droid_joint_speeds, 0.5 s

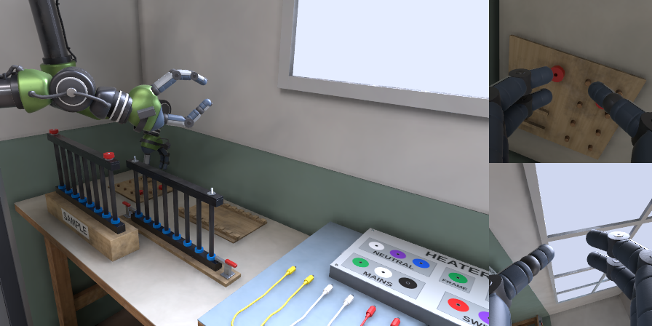R joints 0 -48 141 0 -28 0, 404 -221 508, 97 0 25, -25 0 97, 30, tips 0 -24 146, 12 23 147, -12 23 147. L joints 31 -1 82 4 -108 7, 380 396 119, 19 13 -97, -76 -60 -23, 33, tips 0 26 145, 12 -24 146, -12 -24 146. Torso joints 836. Base. Camera 233 -933 619, 34 88 -34, 94 -34 3

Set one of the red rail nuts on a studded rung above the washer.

[0.00, 0.00, 0.00, 0.00, 0.00, 0.00, 0.76, 0.000, 0.000, 0.000, 0.000, 0.000, 0.000, 0.000, 0.000, 0.000, 0.16, 0.10, -0.39, -0.48, 0.03, -0.77, 0.74, 0.000, 0.000, 0.000, 0.000, 0.000, 0.000, 0.000, 0.000, 0.000, 0.000, 0.000, 0.000, 0.000]
